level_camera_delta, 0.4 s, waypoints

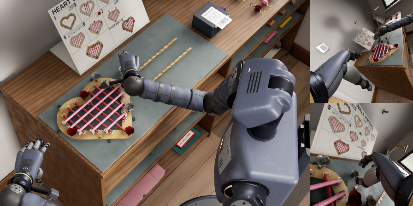R -40 1556 1214, -7 88 48, -13 -48 87, 40, tips 15 19 125, 23 75 125, 7 74 125, -10 40 66, -22 39 59. L -271 1373 685, 8 91 40, -8 40 -91, 96, tips 15 12 123, 21 -106 124, 4 -106 125, -13 -107 122, -28 -104 102. Camera 1621, 5 83 56, 100 -5 0

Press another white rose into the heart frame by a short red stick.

R499526514t500500500i500500500m500500500r500500500l500500500 L500500500
